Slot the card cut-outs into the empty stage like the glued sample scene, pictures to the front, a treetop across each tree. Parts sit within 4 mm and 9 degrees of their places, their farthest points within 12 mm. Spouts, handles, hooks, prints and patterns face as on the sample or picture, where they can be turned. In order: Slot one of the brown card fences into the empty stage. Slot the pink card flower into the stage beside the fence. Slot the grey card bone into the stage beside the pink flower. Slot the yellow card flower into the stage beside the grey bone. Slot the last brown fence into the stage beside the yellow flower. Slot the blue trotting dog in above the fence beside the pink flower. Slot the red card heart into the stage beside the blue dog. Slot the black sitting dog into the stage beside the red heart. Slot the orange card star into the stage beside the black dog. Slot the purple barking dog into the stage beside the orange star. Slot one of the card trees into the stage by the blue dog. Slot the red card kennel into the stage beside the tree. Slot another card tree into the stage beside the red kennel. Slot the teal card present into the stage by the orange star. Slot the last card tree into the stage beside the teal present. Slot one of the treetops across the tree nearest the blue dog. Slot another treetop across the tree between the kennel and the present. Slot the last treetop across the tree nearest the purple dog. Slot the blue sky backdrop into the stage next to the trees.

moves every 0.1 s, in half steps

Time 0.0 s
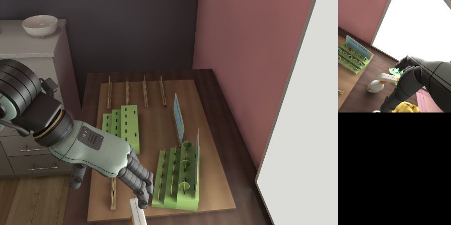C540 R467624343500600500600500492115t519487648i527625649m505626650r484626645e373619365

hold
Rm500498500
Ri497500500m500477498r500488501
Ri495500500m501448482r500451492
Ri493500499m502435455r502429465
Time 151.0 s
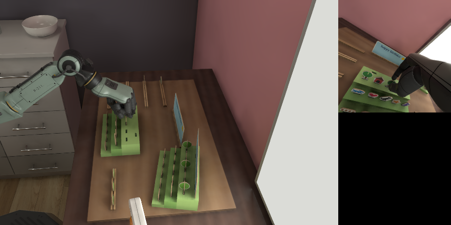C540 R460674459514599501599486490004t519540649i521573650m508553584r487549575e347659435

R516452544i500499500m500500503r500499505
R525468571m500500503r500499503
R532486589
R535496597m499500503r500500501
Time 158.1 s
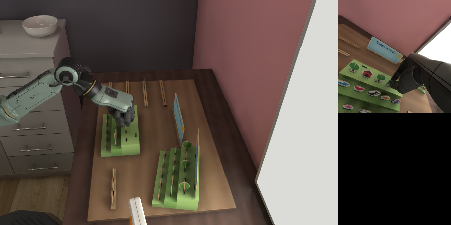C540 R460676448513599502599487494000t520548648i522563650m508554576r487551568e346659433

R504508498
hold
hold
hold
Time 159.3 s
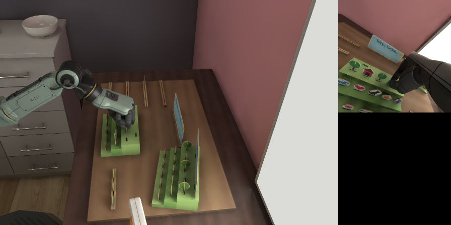C540 R461678448513599502599487494000t520548648i522563650m508554576r487551568e345660433

Rt500499500i500501500
R500504500
Rt500499500i500501500
Rt500499500
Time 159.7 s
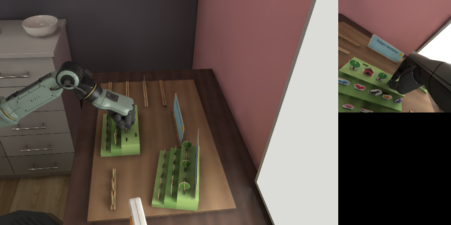C540 R461679448513599502599487494000t520546649i522565651m508554576r487551568e345660433

R500498500t500497500i499503500
R500494500t500493500i499508499m500499504r500499503
R500480500t500494500i499507500m500499507r500498507
R500466503t500497500m500497507r500497508
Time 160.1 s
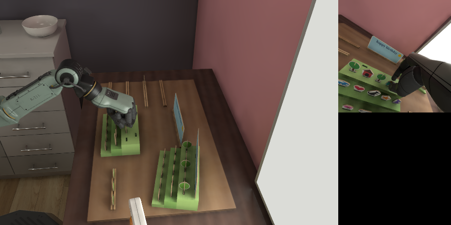C540 R461676448513599502599487494003t519540649i521571650m508553581r487550572e345660433

R503456522m500499507r500498508
R506452548t500501500m500501505
R507468575m500502504r500500503
R510486594500502500500m500500503r500500502
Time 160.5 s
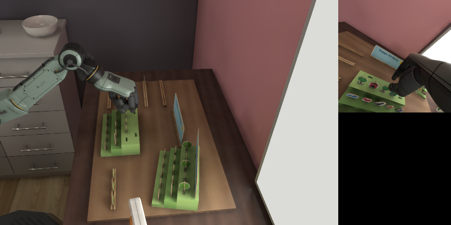C540 R462668461513599502599487494003t519540649i521572651m508553587r487548579e352658436

R510496603m500500502
R510498603m500500502
R510500603
R510500603
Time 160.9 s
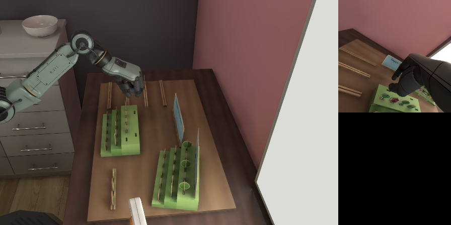C540 R465668484513599501599487493003t519540649i521572651m508553589r487548580e359656444

R510500603500502500500
R510500603
R510500603
R510498603
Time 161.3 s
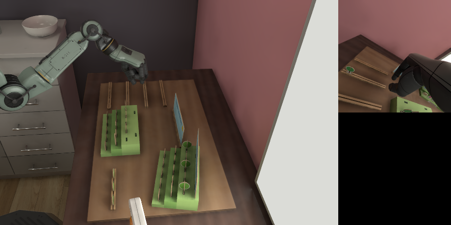C540 R467668507513599501599487492003t519540649i521572651m508553589r487548580e366651456

R510498603503500500500
R510500603
R510506603501502498500
R508516596
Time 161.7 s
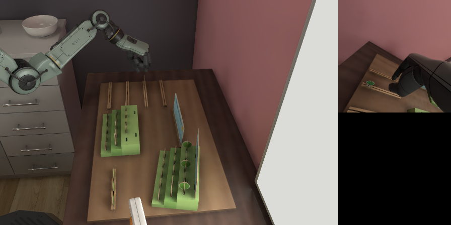C540 R470669529513599501599487491003t519540649i521572651m508553589r487548580e373644469

R507536572
R505552545
R503550522
R501536506
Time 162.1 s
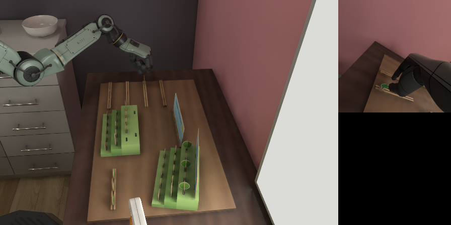C540 R471679539513599501599487491003t519540649i521572651m508553589r487548580e374640475

R500518497
hold
hold
hold
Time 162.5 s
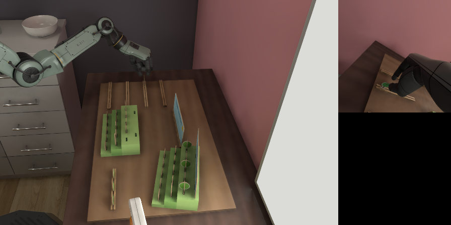C540 R471680538514599502599487491003t519540649i521572651m508553589r487548580e374641475

R501528508t500501500i500497500
R499552517t500505500i501494500
R497544513i501494500
R499520504t500504500i501493500
